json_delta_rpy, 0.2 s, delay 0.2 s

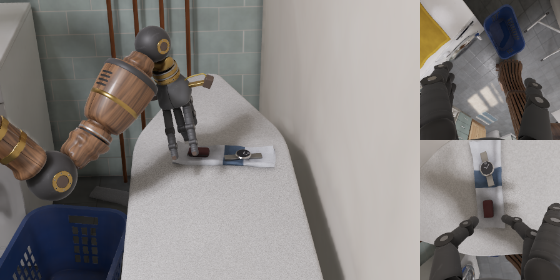R 615 -364 965, 28 -18 -94, -79 -61 -12, 42, tips 0 -30 145, 23 101 131, 0 29 146, -23 102 129. L 437 370 1168, 0 0 -100, 0 -100 0, 126, tips 0 76 145, 23 -74 147, 0 -74 147, -23 -74 147. Camera -298 -1265 1755, 62 57 -54, 67 -74 -1

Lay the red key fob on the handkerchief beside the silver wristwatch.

{"right": {"position": {"x": -21.7, "y": 8.6, "z": 22.1}, "rotation": {"roll": -1.4, "pitch": -6.7, "yaw": 0.3}, "grip": 0.34}, "left": {"position": {"x": -0.3, "y": 1.6, "z": 0.0}, "rotation": {"roll": 0.0, "pitch": 0.0, "yaw": 0.3}}}
